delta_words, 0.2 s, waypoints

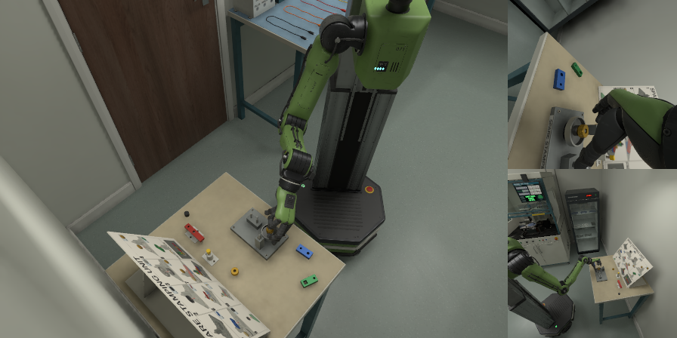R 32 998 547, -55 83 -8, 15 0 -99, 79, tips 15 -5 125, 19 100 126, 5 79 123, -10 40 66. Camera 1075, -2 79 61, 100 2 0

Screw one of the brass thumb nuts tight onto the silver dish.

R left 1 down 1 tipaway 0 open 17t500492498i505505498m502526502r500500499
